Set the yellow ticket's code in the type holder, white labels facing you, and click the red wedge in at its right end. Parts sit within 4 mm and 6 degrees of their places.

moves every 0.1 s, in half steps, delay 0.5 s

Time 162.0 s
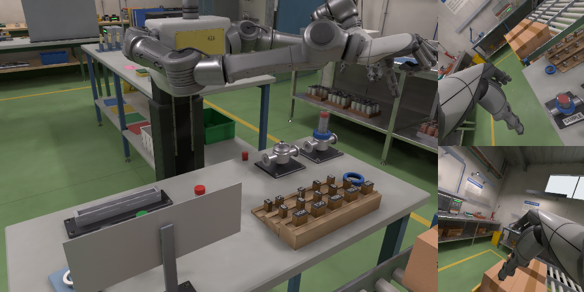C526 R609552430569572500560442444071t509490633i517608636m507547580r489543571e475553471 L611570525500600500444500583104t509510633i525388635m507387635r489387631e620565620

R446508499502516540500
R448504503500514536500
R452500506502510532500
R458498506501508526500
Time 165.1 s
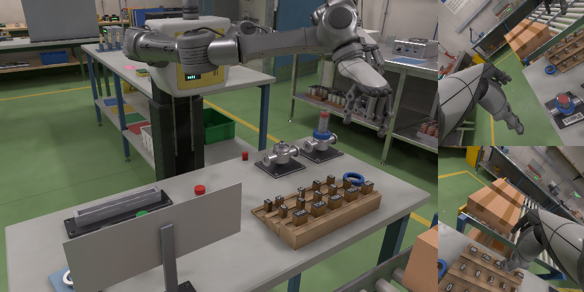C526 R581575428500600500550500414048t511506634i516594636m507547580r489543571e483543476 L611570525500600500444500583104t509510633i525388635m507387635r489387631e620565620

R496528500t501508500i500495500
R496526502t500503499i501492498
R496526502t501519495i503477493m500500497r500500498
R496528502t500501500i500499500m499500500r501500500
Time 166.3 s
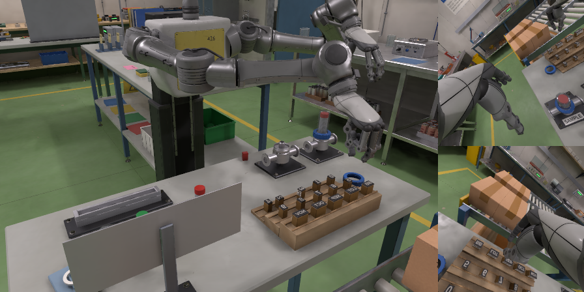C526 R581595429500600500551500414009t515531634i517567635m507547581r490543571e482555475 L611570525500600500444500583104t509510633i525388635m507387635r489387631e620565620

R496526502
R496528502
R496526500
R496522500
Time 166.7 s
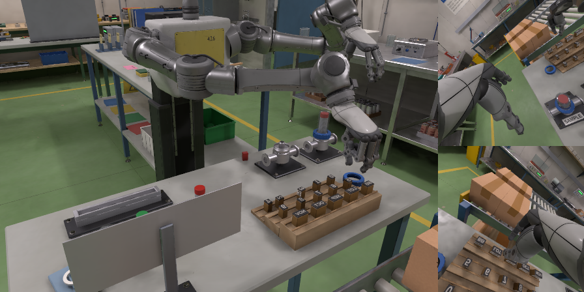C526 R581602429500600500550500414013t515530634i517570635m507547581r489543571e481559475 L611570525500600500444500583104t509510633i525388635m507387635r489387631e620565620

R496518502
R496510502
hold
hold
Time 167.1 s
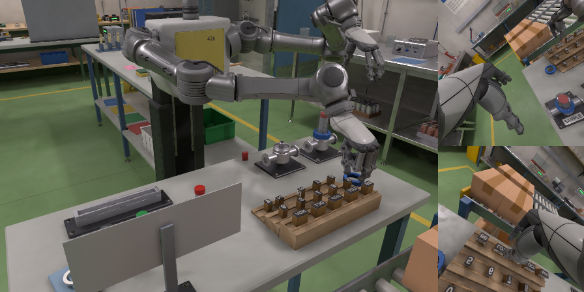C526 R581607429500600500550500414013t515530634i517570635m507547581r489543571e481563475 L611570525500600500444500583104t509510633i525388635m507387635r489387631e620565620

hold
hold
hold
hold
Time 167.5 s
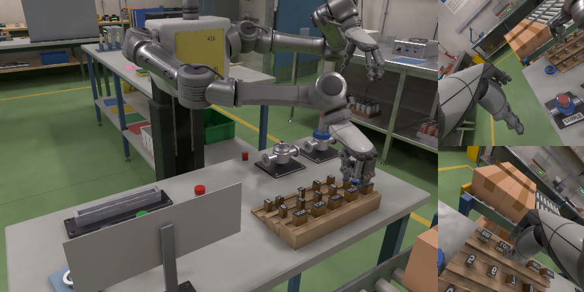C526 R581613429500600500551500414013t515530634i517570635m507547581r489543571e481565476 L611570525500600500444500583104t509510633i525388635m507387635r489387631e620565620

R498496502
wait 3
R496510500502498500500
R496522500e506506508
R496524500
R496520500
R496516502500498498500
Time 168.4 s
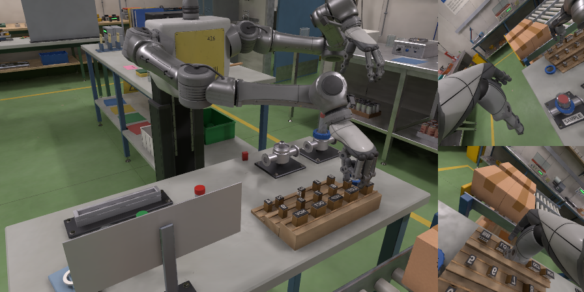C526 R581612429500600500550500414013t515530634i517570635m507547581r489543571e481565476 L611570525500600500444500583104t509510633i525388635m507387635r489387631e620565620

R496508502
hold
R496500502
hold
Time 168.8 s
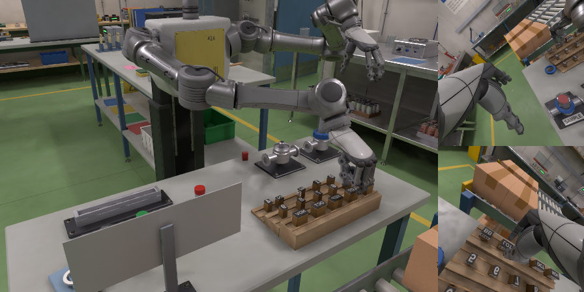C526 R581617428500600501551501414013t515530634i517570635m507547581r489543571e482566476 L611570525500600500444500583104t509510633i525388635m507387635r489387631e620565620

hold
Rt500502500i500499500
Rt501505500i500496500
hold
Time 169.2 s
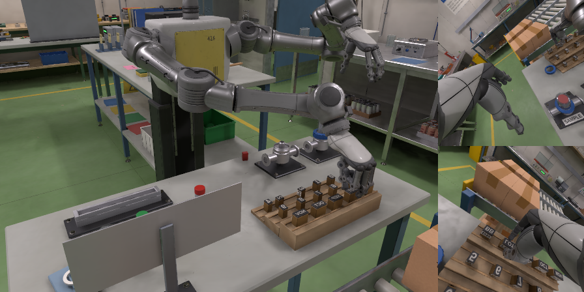C526 R581619428500600501552500415013t515530634i517570635m507547581r489543571e481568476 L611570525500600500444500583104t509510633i525388635m507387635r489387631e620565620

Ri500495500
Rt500503500i500495500
Rt500499500i500499500
Rt500505498i501495498m500500499r500500499
Rt501511497i502490496m500500496r500500497
R496494500t501514496i502487496
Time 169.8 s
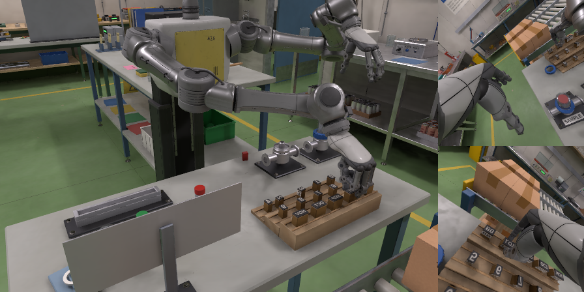C526 R581619429500600501552500415007t516534634i517568635m507547581r489543571e481568476 L611570525500600500444500583104t509510633i525388635m507387635r489387631e620565620

R496476500t501513496i502488496m500500496r500500497
R492452502t501513496m500500497r500500497
R474432503t501513496i502488496m500500497r500500497
R452426504t501513497m500500497r500500497
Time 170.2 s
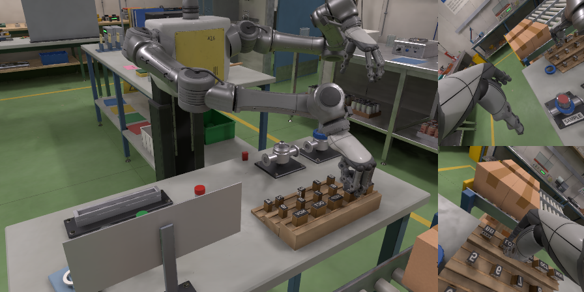C526 R581619429500600501552500415006t516534634i517566636m507547581r489543571e481568476 L611570525500600500444500583104t509510633i525388635m507387635r489387631e620565620

R422446506t501513496m500500497r500501497e424482456
R398472507t501513496m500500497r500501497e405494451
R390488508t501513496m500500497r500501497e398502457
R388498508t501513496i502487496m500500497r500501498
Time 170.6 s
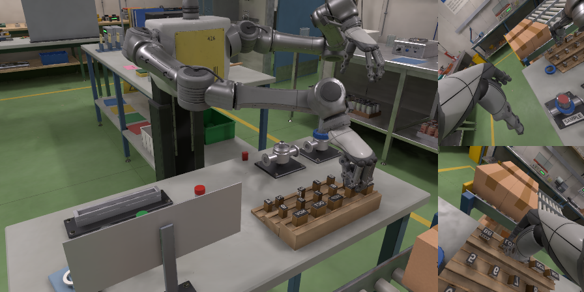C526 R581614429500600501552500415004t516536634i517565635m507547576r489543567e480565475 L611571525500600500444500583104t509510633i525388635m507387635r489387631e620565620

R388500508t501513496m500500497r500501498
R388500510t501513496m500501497r500501499
R388498510t501513496r500502499
R388500508t501513496e396496493
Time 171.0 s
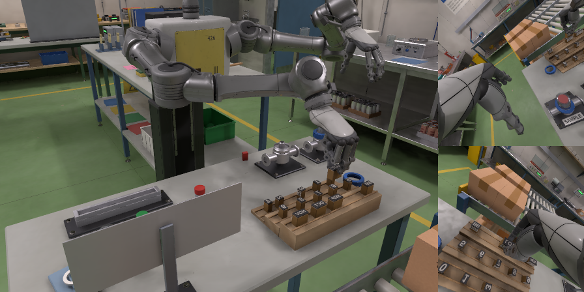C526 R566603430501600500552499415004t516536634i517565635m507548572r489544563e463562466 L611570525500600500444500583104t509510633i525388635m507387635r489387631e620565620

R388500508e396492499
R388500508e398490505
R390500510e398488511
R390500510e399482517
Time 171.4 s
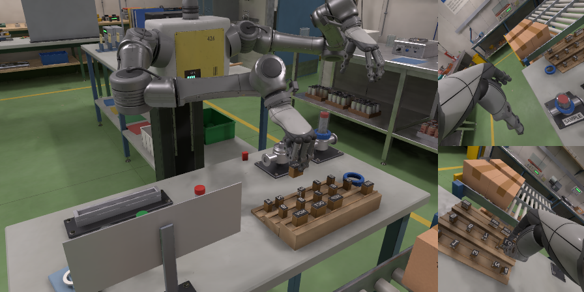C526 R542603432501600500552499415004t516536634i517565635m507548569r489545561e439564460 L611570525500600500444500583104t509510633i525388635m507387635r489387631e620565620

R388500508
R388498508
R388500510
R390500510
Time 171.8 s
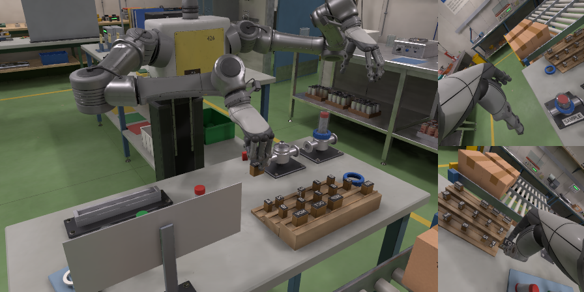C526 R521603433501600500552499415005t516536634i517565635m507549567r489547560e415562459 L611570525500600500444500583104t509510633i525388635m507387635r489387631e620565620

R390500510
R390500510
R390500510
R392504509
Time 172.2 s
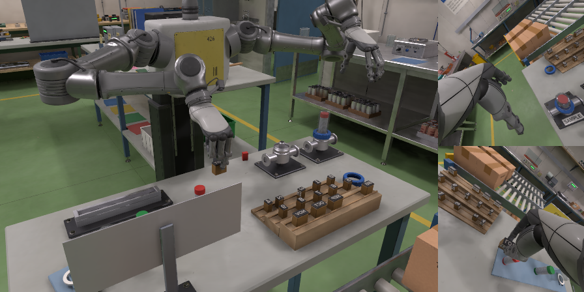C526 R498603435501600500552499415005t516536634i517565635m507549567r489547560e391558465 L611570525500600500444500583104t509510633i525388635m507387635r489387631e620565620

R402522511
R421540512
R454554510
R486560507
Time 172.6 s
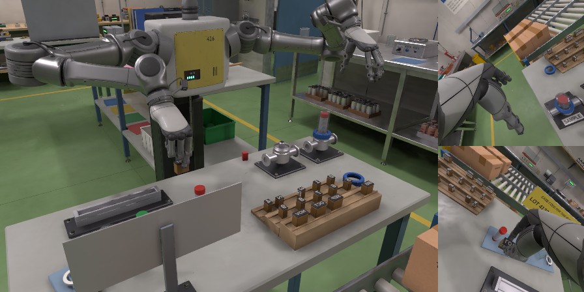C526 R471603437501600500552500415005t516536634i517565635m507549567r489547560e369548478 L611570525500600500444500583104t509510633i525388635m507387635r489387631e620565620

R502548504
R504528504
R502512506
hold
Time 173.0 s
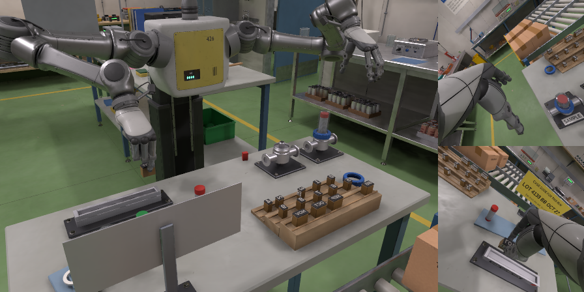C526 R452606439501600500552500415005t516536634i517565635m507549567r489547560e355535493 L611570525500600500444500583104t509510633i525388635m507387635r489387631e620565620

hold
hold
hold
hold
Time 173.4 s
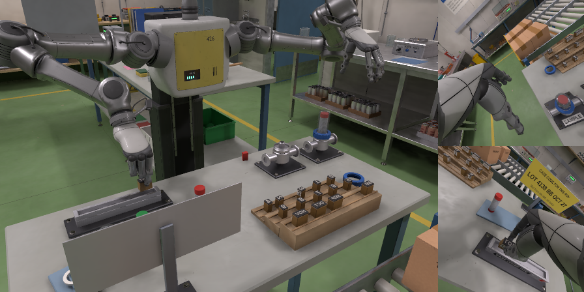C526 R448618440500600501552501415005t516536634i517565635m507549567r489547560e355540492 L611571525500600500444500583104t509510633i525388635m507387635r489387631e620565620

hold
R502498502
hold
hold
hold
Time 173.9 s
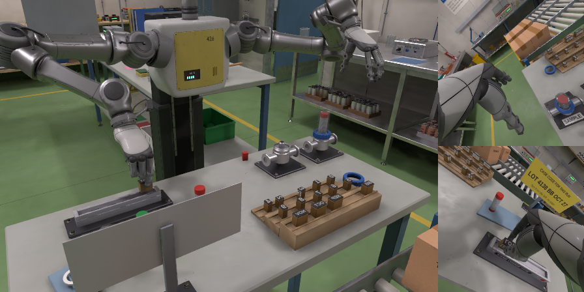C526 R449619441500600501552500415005t516536634i517565635m507549567r489547560e355540491 L611570525500600500444500583104t509510633i525388635m507387635r489387631e620565620

R500500502500502500500
R502502504500504500500
R502506506
R504508506
R502508504
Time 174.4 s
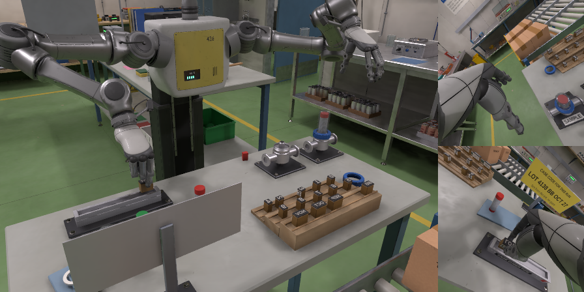C526 R449619441500600501552500415005t516536634i517565635m507549567r489547560e355541491 L611570525500600500444500583104t509510633i525388635m507387635r489387631e620565620

R500508504e504502494
R500508504
R502508502
R502508504
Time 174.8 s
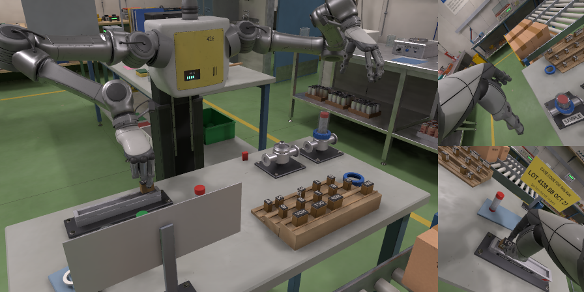C526 R449620441500600501550501414005t516536634i517565635m507549567r489547560e355542491 L611570525500600500444500583104t509510633i525388635m507387635r489387631e620565620

R504504506
hold
R502500502
R500500502
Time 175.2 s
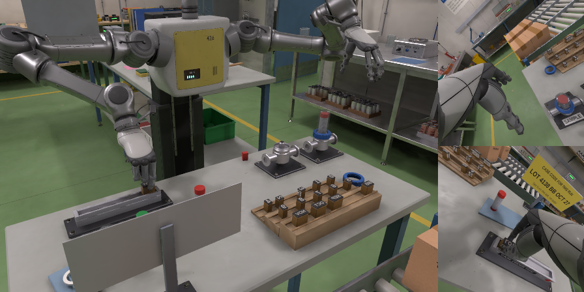C526 R450622441500600501551500414005t516536634i517565635m507549567r489547560e356543490 L611570525500600500444500583104t509510633i525388635m507387635r489387631e620565620

hold
hold
Rt502510497i501490497
Rt501503499i500497499
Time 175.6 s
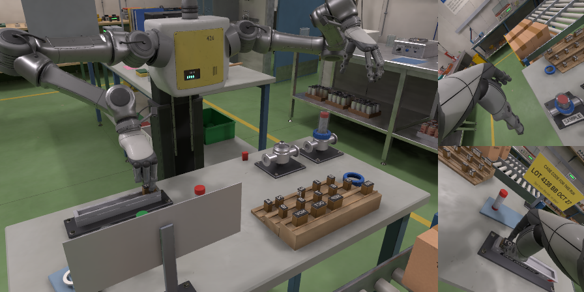C526 R451623442500600501550501414005t516536634i517565635m507549567r489547560e356544489 L611570525500600500444500583104t509510633i525388635m507387635r489387631e620565620

Rt500499500i500501500
hold
Rt500499500i500501500
Ri500501500
Rt500497500i500503500
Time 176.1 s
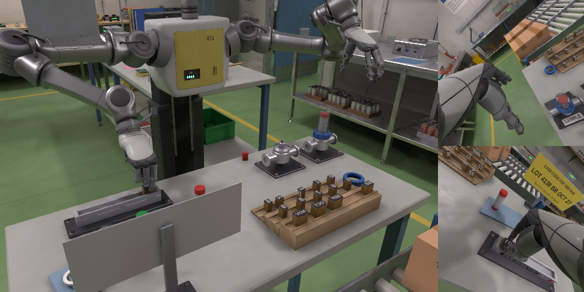C526 R451624442500600501550501414005t516536634i517565635m507549567r489547560e356544489 L611570525500600500444500583104t509510633i525388635m507387635r489387631e619565620

Rt500497500i500503500
Rm500500501
Ri500502500m500499506r500498505
R500494502i499501500m500498508
R500478502m500499508r500499506
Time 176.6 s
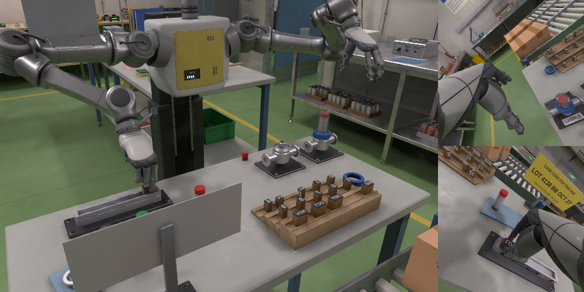C526 R451624442500600501551501414008t516533634i517567636m507549567r489547560e356544489 L611570525500600500444500583104t509510633i525388635m507387635r489387631e620565620

R502458502r500499506
R514436501m499501504r500499505
R530426498500502500500m499500502r500498504
R560442493m500500502r500499502
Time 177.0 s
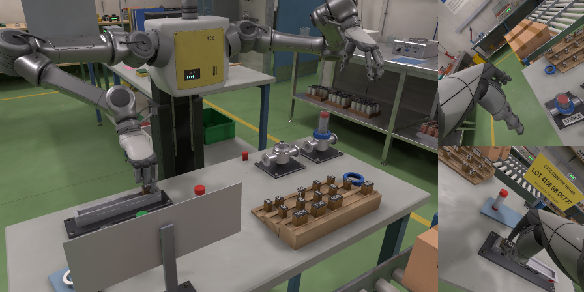C526 R451624442500600501550501414012t515531634i517570636m507548571r489546563e356544489 L611570525500600500444500583104t509510633i525388635m507387635r489387631e620565620

R585466488m500500502
R597486485
R599494487498502500500
R599496487
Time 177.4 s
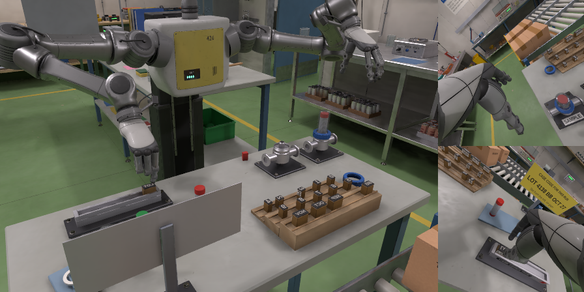C526 R453613441501600501550500414012t515531634i516571636m507547578r489544570e357540490 L611570525500600500444500583104t509510633i525388635m507387635r489387631e620565620

R600498489498502500500e599542445
R600498489e602538453
R599498487e602536461
R599498487498502500500e606528467
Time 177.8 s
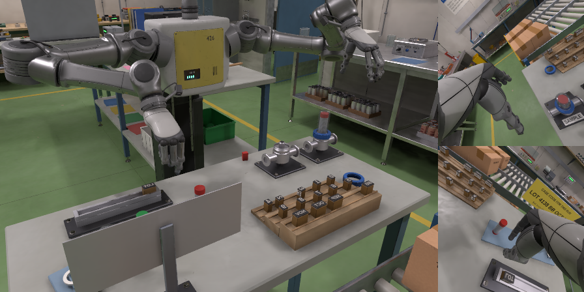C526 R472607438500600501549501413012t515531634i516571636m507547580r489543571e368549478 L611570525500600500444500583104t509510633i525388635m507387635r489387631e620565620

R599498487
R597500487
R595506487498502498500
R585522488
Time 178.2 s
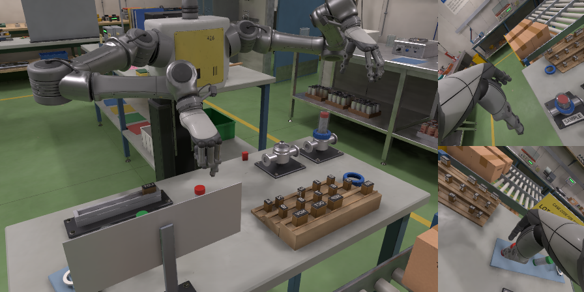C526 R491607435500600501548501412012t515531634i516571636m507547580r489543571e389559466 L611570525500600500444500583104t509510633i525388635m507387635r489387631e620565620

R570540488
R542552494
R514554497e518528505
R496542500
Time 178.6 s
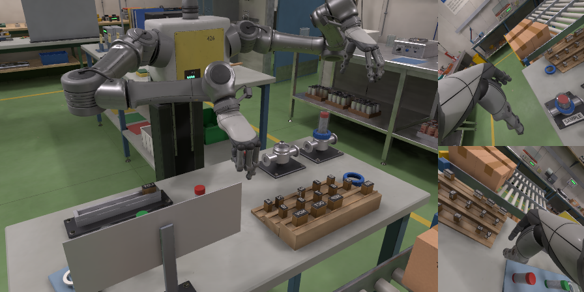C526 R516607431499600501548501412012t515531634i516571636m507547580r489543571e412564460 L611570525500600500444500583104t509510633i525388635m507387635r489387631e620565620

R494526500
R496514500
hold
hold
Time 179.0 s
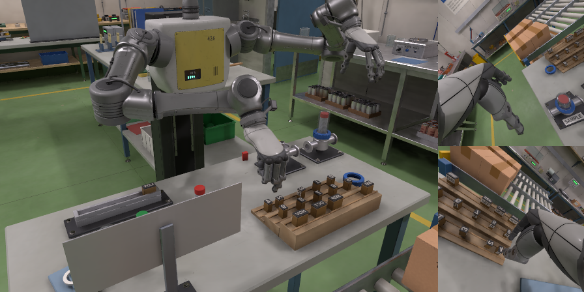C526 R530616429499600500547501412012t515531634i516571636m507547580r489543571e428570460 L611571525500600500444500583104t509510633i525388635m507387635r489387631e620565620

hold
hold
hold
hold
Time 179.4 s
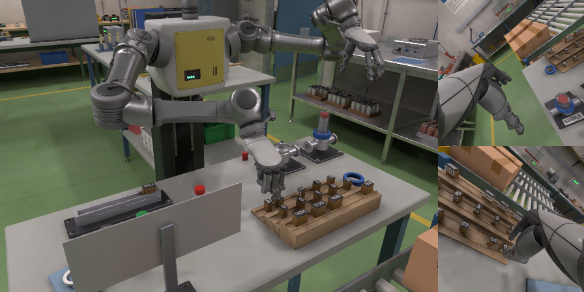C526 R530622429500600500547500412012t515531634i516571636m507547580r489543571e428573461 L611570525500600500444500583104t509510633i525388635m507387635r489387631e620565620

R496498500
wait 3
R498510502
R498520502500498500500
R496524502500496500500
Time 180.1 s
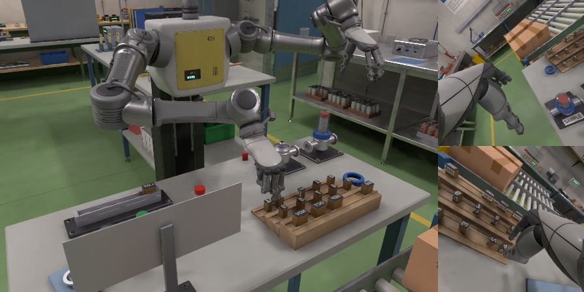C526 R529622429500600500547500412012t515531634i516571636m507547580r489543571e427574461 L611570525500600500444500583104t509510633i525388635m507387635r489387631e620565620

R496520502
R498514502500498500500
R498508500
R498504500
hold
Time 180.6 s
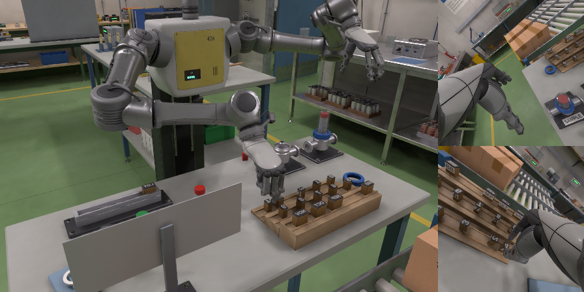C526 R529624429500600500547500412012t515531634i516571636m507547580r489543571e427575461 L611570525500600500444500583104t509510633i525388635m507387635r489387631e620565620

hold
hold
Rt500502501i500496500
Rt501504501i501494500
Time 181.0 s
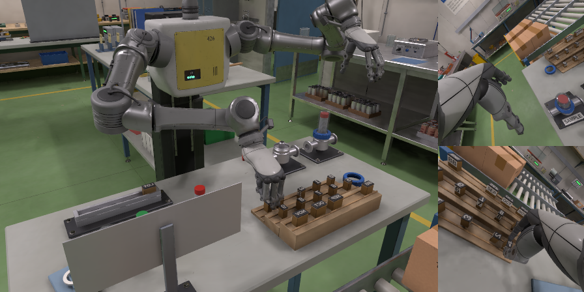C526 R529628429500600500549500413012t515531634i516571636m507547580r489543571e427577461 L611570525500600500444500583104t509510633i525388635m507387635r489387631e620565620

Rt501504500
Rt501506500i501494500
Rt500502499i500498499
Rt501507498i501493498m500500499r500500499
Rt501512496i501488496m500500496r500500497
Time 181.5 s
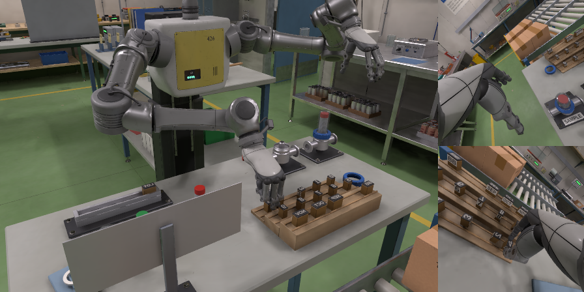C526 R529628429500600500549500413011t515531634i516570636m507547580r489543571e427577461 L611570525500600500444500583104t509510633i525388635m507387635r489387631e620565620

Rt501516495i502486495
R498486502t501515496i502486495r500500497
R498466502t501515496m500500497r500500497
R496440502t501515495m500500497r500500497
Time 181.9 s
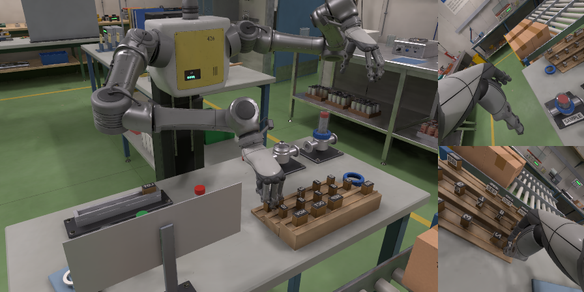C526 R529628429500600500549500413006t516534635i517565636m507547580r489543571e427577461 L611570525500600500444500583104t509510633i525388635m507387635r489387631e620565620

R492416502t501515495m500500497r500500497e499452490
R476408503t501515495m500500497r500501497e482448491
R450416505t501514496m500500497r500501497e458454494
R424440506502498500500t501514496m500500497r500501497e432464499
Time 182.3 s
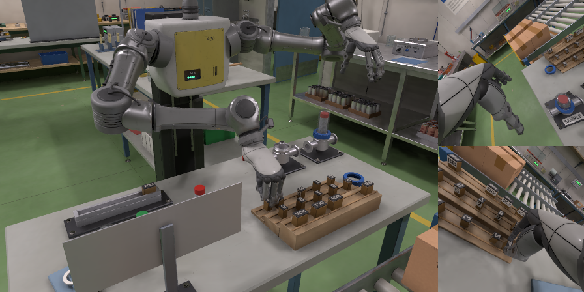C526 R529626429500600500549500413004t516535634i517564635m507547576r489543568e427577461 L611570525500600500444500583104t509510633i525388635m507387635r489387631e620565620

R404468507t501514496m500500497r500501498e410472507
R394488507t501514495m500500497r500501498
R392498507t501514495m500501497r500502499
R392500507500498502500t501514495
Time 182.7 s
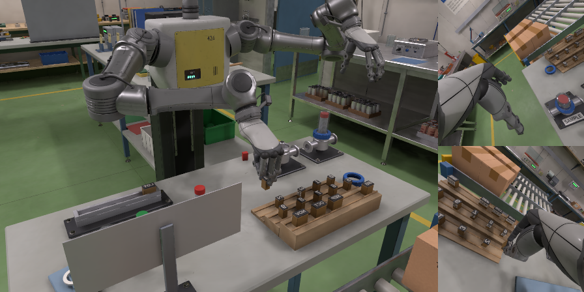C526 R527611430500600500549500413004t516536634i517564635m507548573r489544564e424568459 L611570525500600500444500583104t509510633i525388635m507387635r489387631e620565620

R392500509t501514496
R392500509t501514496
R392500509502500500500t500514496
R392500509t500514496
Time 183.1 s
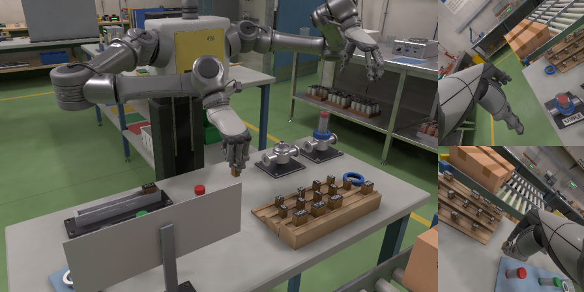C526 R505603431501600500550500413004t516536634i517564635m507548569r489545561e405561461 L611570525500600500444500583104t509510633i525388635m507387635r489387631e620565620

R394500509t500514496e417440560
R394500509500498500500t500515496
R394500509t500515496
R400512511t500514496i502486495
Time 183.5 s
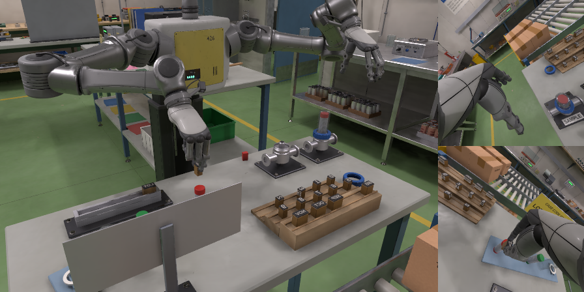C526 R482603433500600500550500414005t516535634i517564635m507549567r489547560e383555469 L611570525500600500444500583104t509510633i525388635m507387635r489387631e620565620

R415534512t500514495
R440552511502498502500t500514495
R476560507t500514495
R498552504500500500500t500514496
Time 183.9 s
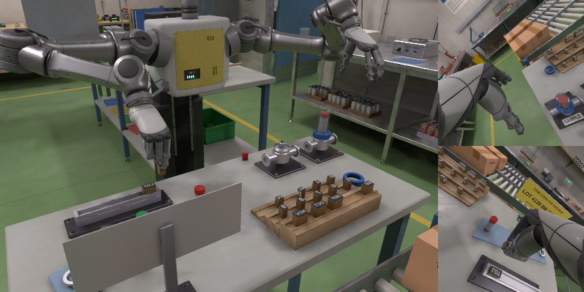C526 R458603435501600499551499414005t516535634i517564635m507549567r489547560e362542483 L611570525500600500444500583104t509510633i525388635m507387635r489387631e620565620

R504536504t500514496
R502518506t500514496
Rt500515496
Rt500515496
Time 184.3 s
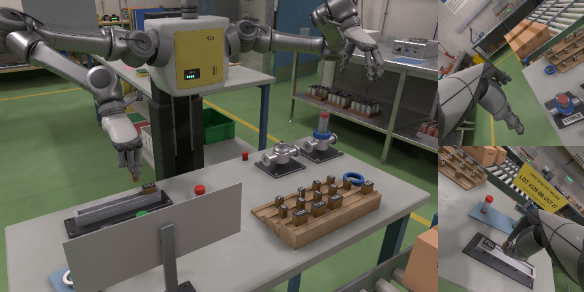C526 R443612437500600500552500415005t516535634i517564635m507549567r489547560e353531496 L611570525500600500444500583104t509510633i525388635m507387635r489387631e619565620

R500498502t500515496
Rt500514495
Rt500514495
Rt500514495
